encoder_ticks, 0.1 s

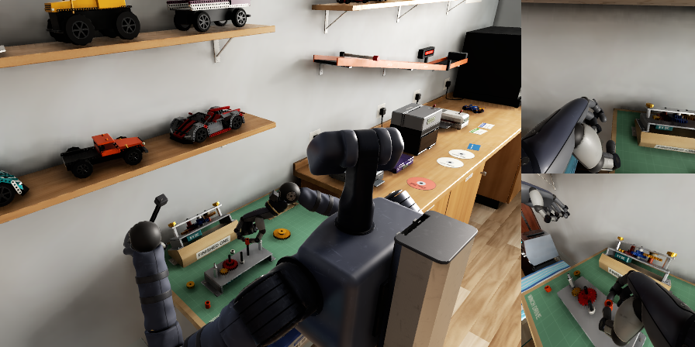R joints 38 40 -40 114 70 -63 36, 485 -55 86, -25 54 -80, 90 43 1, 4, tips 17 33 107, 18 59 108, 7 45 62, -10 42 56, -22 42 51. L joints 33 22 1 121 33 -100 56, 560 227 192, 26 -55 -79, -91 -42 0, 22, tips 16 -21 106, 17 -72 108, 6 -43 74, -10 -41 66, -21 -39 59. Torso joints 599. Base. Camera -296 554 848, 67 -59 -45, -67 -75 -3
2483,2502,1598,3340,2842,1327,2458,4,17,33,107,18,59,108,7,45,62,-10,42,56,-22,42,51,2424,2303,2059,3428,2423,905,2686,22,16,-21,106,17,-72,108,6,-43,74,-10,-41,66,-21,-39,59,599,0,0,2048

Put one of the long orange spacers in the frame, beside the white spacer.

2475,2501,1598,3338,2839,1336,2452,0,17,39,104,19,52,105,7,45,63,-10,42,56,-22,42,51,2424,2303,2059,3427,2424,905,2685,22,16,-21,106,16,-73,108,6,-44,74,-10,-41,65,-21,-39,60,599,0,0,2048
